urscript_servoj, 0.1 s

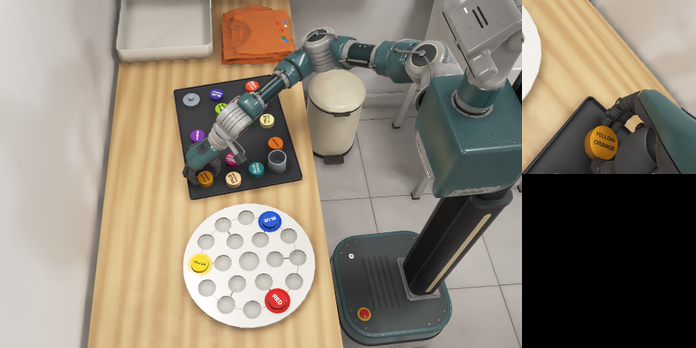R joints 53 47 -67 90 46 -52 33, 619 -178 25, 0 -1 -100, 97 24 0, 40, tips 15 18 124, 24 73 126, 6 72 125, -10 40 66, -22 39 60. Torso joints 665. Base. Camera 532 599 1232, -5 -54 -84, -99 11 -1
servoj([0.9209, 0.8149, -1.1741, 1.5662, 0.7944, -0.9035, 0.5747])
rq_move(149)
set_thumb([0.015, 0.018, 0.124])
set_index([0.024, 0.073, 0.126])
set_middle([0.006, 0.072, 0.125])
set_ring([-0.010, 0.040, 0.066])
set_little([-0.022, 0.039, 0.060])
set_torso([0.665])
set_base([0.000, 0.000, 0.0000])

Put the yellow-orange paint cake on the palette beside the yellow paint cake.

servoj([0.9432, 0.8258, -1.1638, 1.5951, 0.8197, -0.9363, 0.5641])
rq_move(194)
set_thumb([0.016, 0.033, 0.121])
set_index([0.023, 0.067, 0.123])
set_middle([0.006, 0.067, 0.123])
set_ring([-0.010, 0.040, 0.063])
set_little([-0.020, 0.039, 0.057])
